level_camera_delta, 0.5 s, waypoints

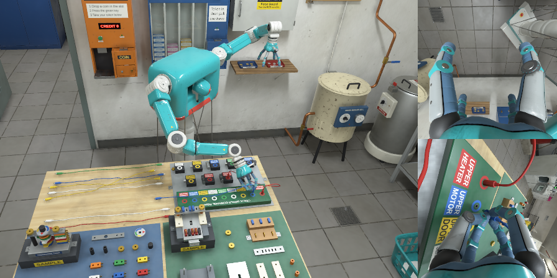R 269 1196 1180, 46 69 -55, -24 -50 -83, 2, tips 0 -3 120, 13 0 121, 0 12 121, -5 0 123. L 414 842 1945, 0 100 0, -59 0 -81, 126, tips 0 73 123, 73 0 123, 0 -73 123, -73 0 123. Base. Camera 1267, 3 60 80, 100 -4 0

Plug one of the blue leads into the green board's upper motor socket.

R499501501501500500498t500519485i470500477m500471477r532500470 L500500500 B500500500
